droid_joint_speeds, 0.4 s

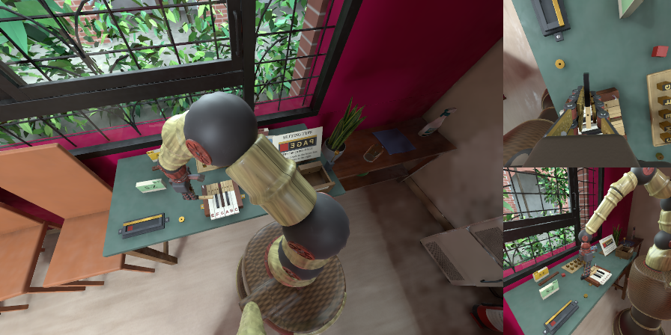R joints -27 8 38 98 1 36 -38, 481 235 119, 0 1 -100, 90 -44 0, 12. Torso joints 247. Base. Camera 38 161 905, 47 -26 -84, -48 -88 0

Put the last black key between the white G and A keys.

[0.16, -0.13, 0.06, 0.16, 0.04, -0.07, -1.46, 0.94, 0.000, 0.000, 0.000, 0.000]
